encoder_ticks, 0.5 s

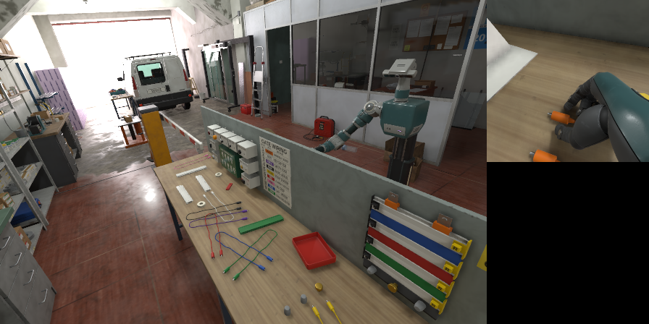R joints 28 30 -17 71 66 -56 7, 634 -187 878, -5 59 -80, 100 3 -4, 13, tips 15 27 125, 15 67 126, 6 44 74, -10 40 66, -22 39 59. Torso joints 783. Base. Camera 1619 817 1763, -41 -80 -44, -86 50 -11
2369,2390,1851,2860,2802,1411,2130,13,15,27,125,15,67,126,6,44,74,-10,40,66,-22,39,59,783,0,0,2048

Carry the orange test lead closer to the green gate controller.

2367,2388,1851,2856,2803,1414,2125,13,15,27,124,15,67,125,6,44,74,-10,40,66,-21,39,59,783,0,0,2048
